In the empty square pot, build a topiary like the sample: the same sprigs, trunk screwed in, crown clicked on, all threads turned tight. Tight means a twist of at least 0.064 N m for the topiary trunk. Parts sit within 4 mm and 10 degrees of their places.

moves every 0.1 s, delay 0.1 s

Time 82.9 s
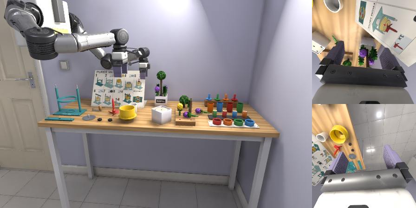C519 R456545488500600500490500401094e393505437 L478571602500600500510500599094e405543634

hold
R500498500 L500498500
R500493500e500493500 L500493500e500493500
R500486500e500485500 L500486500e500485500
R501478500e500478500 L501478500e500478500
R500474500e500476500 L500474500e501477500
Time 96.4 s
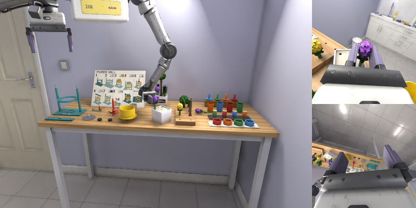C519 R418511405500600500409500459094e343472435 L500593529540500409409496460031e520521576

L500506500
hold
hold
hold
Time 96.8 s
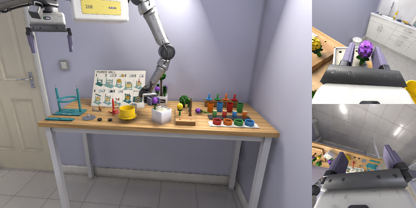C519 R418511405500600500409500459094e343472435 L499595529540500409409496460046e518522576

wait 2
L495493510
L489486521
L486481530500500501500
L489479528501499502506e508490528
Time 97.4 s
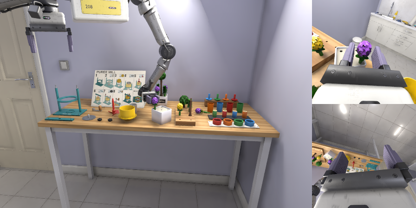C519 R418511405500600500409500459094e343472435 L497591535541500409409495460046e521520580

L501480516504496507500e517484527
L514482504509493512500
L528484492513489518500
L535486489516487522500
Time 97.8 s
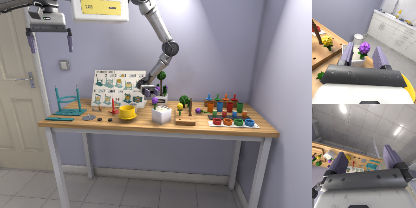C519 R418511405500600500409500459094e343472435 L499583540546514412413489452052e531512588

L540487490516486524500
L543488491516486523500
L546489494516487523500
L547491498516487523500
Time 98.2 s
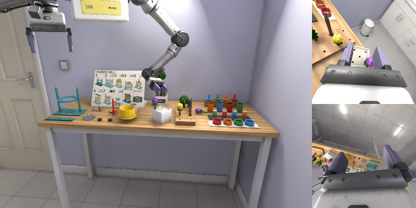C519 R418511405500600500409500459094e343472435 L515578535552549430430478432052e547495590

L548493503517486523500
L546495507517486523500e529451501
L545498513517486523500
L543501518517486524500
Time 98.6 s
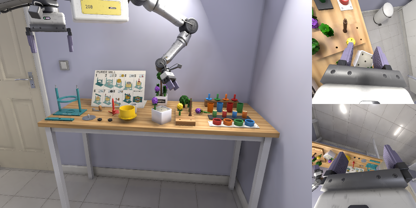C519 R418511405500600500409500459094e343472435 L534575536542579455452477415052e559476591

L539506522517486524500
L535509523517486524500
L528515524515487522500
L523519523514488519500
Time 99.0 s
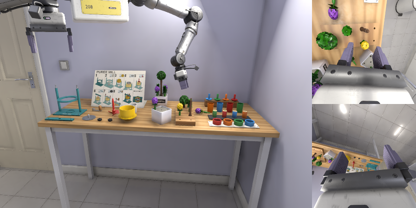C519 R418511405500600500409500459094e343472435 L550578544519597483475488404052e563465591

L517524520511490516500e503504485
L512528514508493511500
L507529509505496506500
L502524506
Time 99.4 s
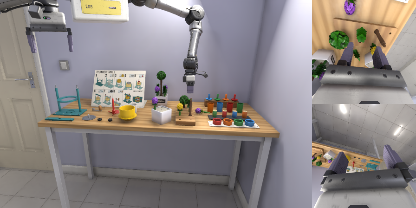C519 R419511405500600500409500459094e343472435 L558588551502600499488499401052e563469585

L500516503501500501500
L500509501
L500505500
L500502500
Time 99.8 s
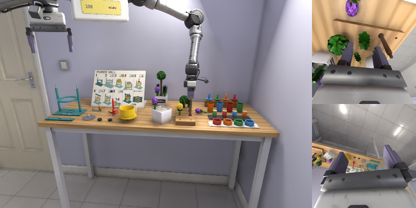C519 R418511405500600500409500459094e343472435 L558594551500600500489500401052e562473583

hold
hold
hold
L500511500500499500500
L500521500
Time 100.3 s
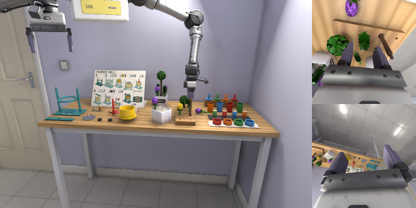C519 R418511405500600500409500459094e343472435 L558595551500600500489500401052e562474582

L498527500
L500524500
L500519500
L500513499500500500477
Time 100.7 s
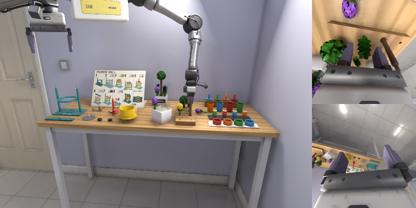C519 R418511405500600500409500459094e343472435 L558605552500600500490500401052e559482578

L500508500
L501505501
hold
hold
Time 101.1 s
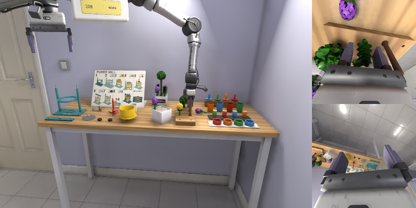C519 R418511405500600500409500459094e343472435 L558608552500600500490500401047e558484576

hold
hold
hold
hold
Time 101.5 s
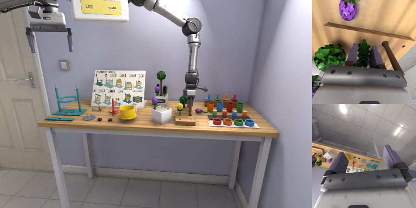C519 R418511405500600500409500459094e343472435 L558608552500600500490500401031e558484576

hold
L500489499
L498478500500499500500
L494469502500495500497
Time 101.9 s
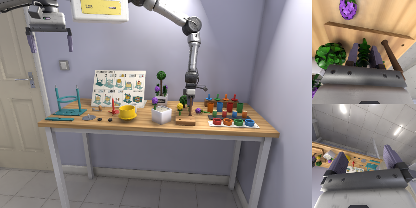C519 R418511405500600500409500459094e343472435 L558604551500600500490500401031e559480578

L485468503500490500500
L474470504500481500500
L466474503500472500500
L460478501500468501500
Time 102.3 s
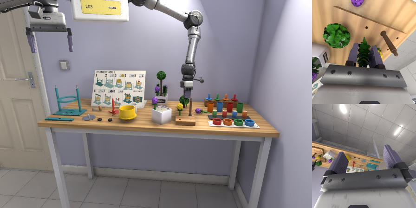C519 R419511405500600500409500459094e343472435 L549592553500600500515500401030e561472587

L459481497500467501500
L459483492500467500500
L459485488500466500500
L460486482500466500500
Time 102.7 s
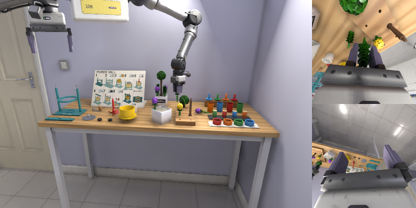C519 R418511405500600500409500459094e343472435 L532584551500600500557500418030e560473591

L463488477500467500500
L466490472500467500500e495520489
L470493468500466500500
L475496464500466500500
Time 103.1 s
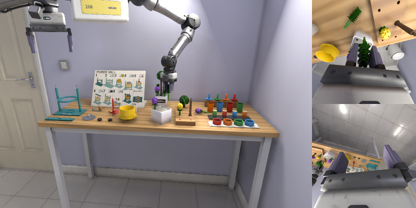C519 R418511405500600500409500459094e343472435 L517580541500600500588500453030e558480588

L479499463500466500500
L485503463500467500500
L489506464500469500500
L493511469500475500500
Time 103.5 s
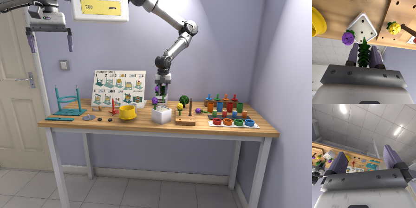C519 R418511405500600500409500459094e343472435 L510581526500600501600500498030e553492581

L495514476500482500500
L499516487500490500500
L500514494
L500511500
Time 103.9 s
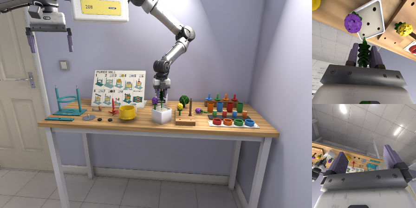C519 R418511405500600500409500459094e343472435 L508587519499600501599500516030e548498577

L500507501
hold
L500501500
hold
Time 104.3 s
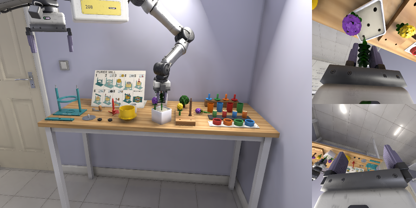C519 R418511405500600500409500459094e343472435 L508588520500600501599500515030e548499577

hold
L500503500498500501500
L499507500496499501500
L499511501497499501500
L499513500
L500513499
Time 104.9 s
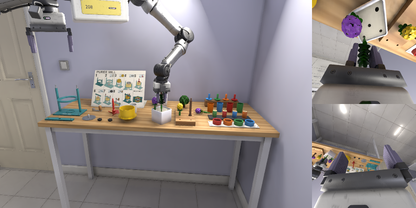C519 R418511405500600500409500459094e343472435 L508592520498600497599502516030e546501578

L501512500500500500516
L500509501
L500506500
hold
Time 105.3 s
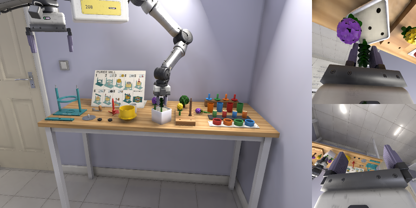C519 R418511405500600500409500459094e343472435 L508596520498600497599503516039e545502577

hold
hold
L500500500
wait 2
L500486500
L500471500
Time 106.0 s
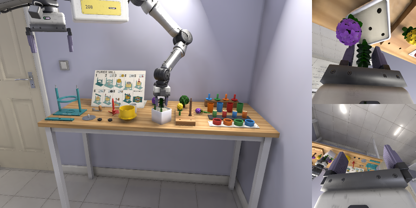C519 R418511405500600500409500459094e343472435 L508596520498600497599502516046e545502578

L501461502501497501500e515480507
L500463506502492503508e515479508
L499474513504481506500
L499488521506472510500
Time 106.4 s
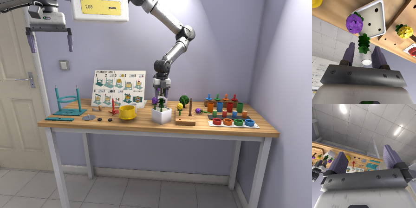C519 R419511405500600500409500459094e343472435 L508582521496600499597505523046e551494581

L498499527507466512500
L500505529508464512500
L500511531508464512500
L500515532507465512500
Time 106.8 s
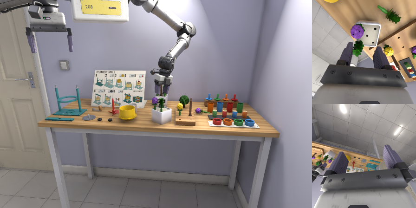C519 R418511405500600500409500459094e343472435 L508581532479598504574513566054e552490590

L500519533507465512500
L500521533507466512500
L501523531507466512500
L501525529507466512500
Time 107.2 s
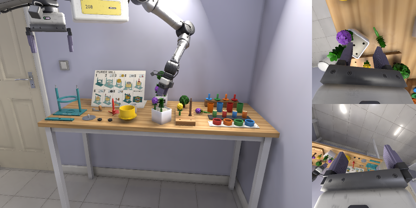C519 R418511405500600500409500459094e343472435 L509589545462593500531513594054e550488598

L501527525507466511500
L502528522507468511500
L503528518505474509500
L503527513504481506500
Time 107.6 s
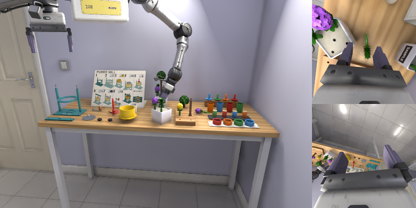C519 R418511405500600500409500459094e343472435 L510600555451586488483504599054e545492602

L501523507502490503500
L501518502501496501500
L502512501
L501507500500500500500
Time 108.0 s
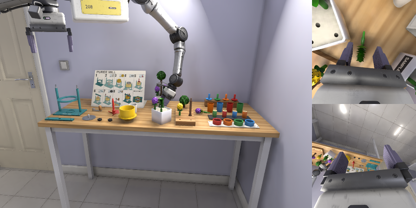C519 R418511405500600500409500459094e343472435 L511609558449585484470500595054e540498603

L501503500
hold
L500500500
hold
L500502500
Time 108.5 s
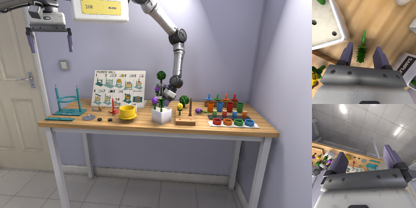C519 R418511405500600500409500459094e343472435 L511610558449584484470500595054e539499602

L502511500
L503521500
L503526500
L503525501501500499500
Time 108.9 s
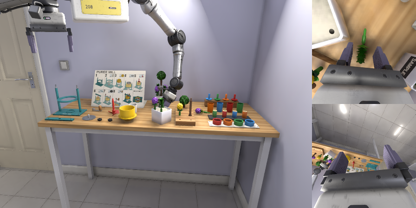C519 R418511405500600500409500459094e343472435 L512616558449584484470500595054e534504600

L503519501
L502513501500500500475
L502508501
L501506501
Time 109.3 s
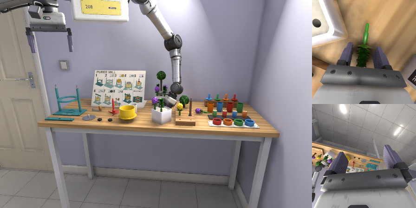C519 R418511405500600500409500459094e343472435 L513623558449585484470500595054e530509597

hold
hold
hold
hold
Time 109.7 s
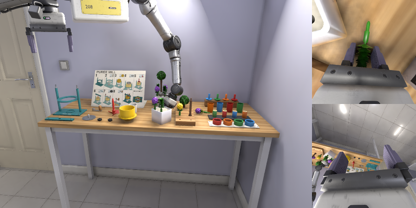C519 R418511405500600500409500459094e343472435 L513624558449585484470500595038e529510597

hold
hold
hold
L501487499
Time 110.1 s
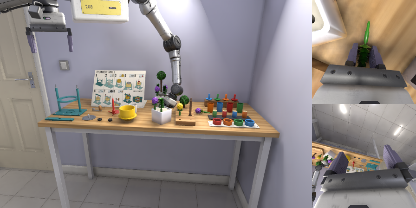C519 R418511405500600500409500459094e343472435 L513624558449585484470500595032e529510597

L503474499498503499496e522478510
L510469498493512499500
L514473495487521500500
L514477492482528500500
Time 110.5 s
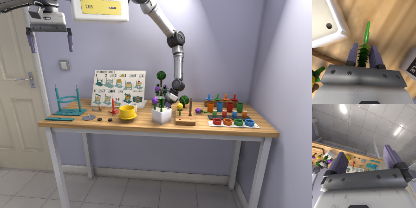C519 R419511405500600500409500459094e343472435 L516614557447584484485509598032e537502600

L515480493479531499500
L514481492477532499500
L513482491476532499500
L512481491475532499500
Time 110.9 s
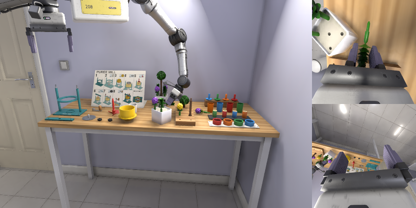C519 R418511405500600500409500459094e343472435 L522606553440579484528539588031e539499601

L511481491475532498500
L509482490474531498500
L506482490473530499500
L503482490473530499500
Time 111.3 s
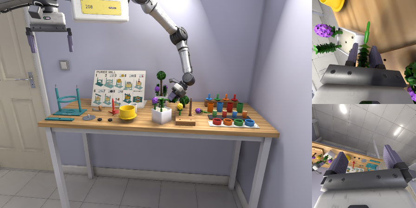C519 R418511405500600500409500459094e343472435 L526598549434573483559565548031e541497602

L501483491472530498500
L498484490471530498500
L495485491471529499500e502499499
L492486491470528499500e501499499
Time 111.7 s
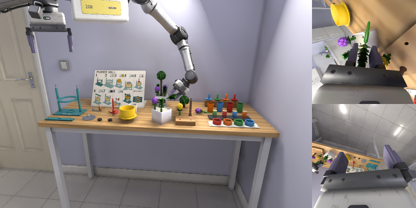C519 R418511405500600500409500459094e343472435 L525591546428567484569572493031e541496602

L491487491469527499500
L488488492469527499500
L486490493469526499500
L485491493468526499500
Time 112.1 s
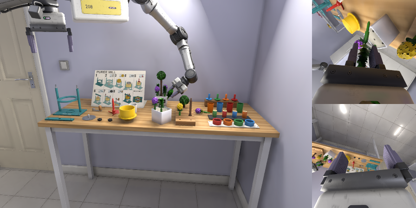C519 R418511405500600500409500459094e343472435 L520586542422560485555557439031e540497602

L484493494467525499500
L482495494467524499500
L482498495468522499500
L484502496473518499500
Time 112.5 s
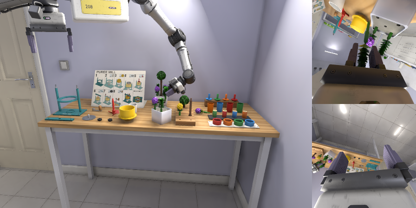C519 R418511405500600500409500459094e343472435 L513584540417553486529520406031e537501602

L486506497479514500500
L490510499488508500500
L495512499495503500500
L499511500
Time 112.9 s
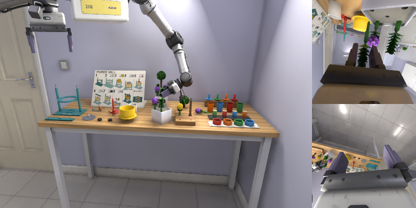C519 R418511405500600500409500459094e343472435 L509587540414550487516501401031e533505600

L500507500
L500504500
hold
hold
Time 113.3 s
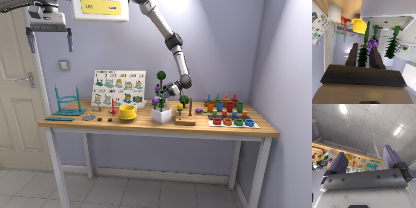C519 R418511405500600500409500459094e343472435 L509590540414550487516501401031e532507599

L500500500499501500500
hold
L500500500500500500500
hold
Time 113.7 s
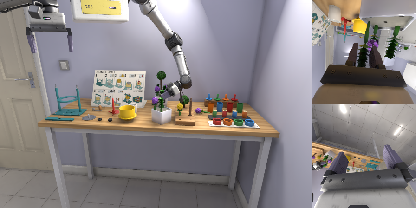C519 R418511405500600500409500459094e343472435 L509590540414550487515500401031e532507599

hold
L500502499
L499506499501500499500
L499510499
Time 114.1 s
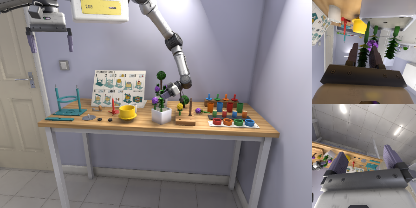C519 R418511405500600500409500459094e343472435 L509591540415550487515501401031e531507599

L499513499
L500513500
L500512500500500500515
L500509501
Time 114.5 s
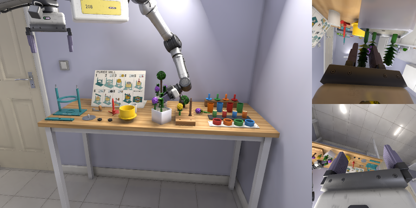C519 R418511405500600500409500459094e343472435 L509596539415551487515501401031e529510596

L501506500
hold
L500501500
hold
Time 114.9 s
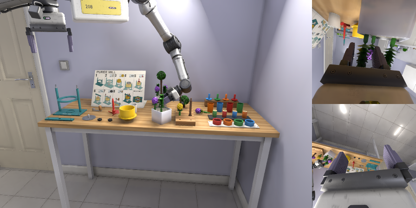C519 R418511405500600500409500459094e343472435 L509597539415551487515501401046e529511594

hold
hold
hold
hold
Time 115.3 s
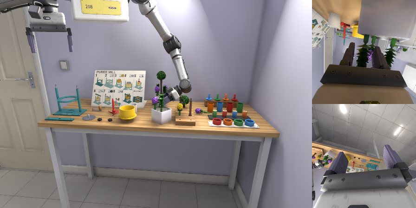C519 R418511405500600500409500459094e343472435 L509597539415551487515501401046e528511595

hold
hold
hold
hold
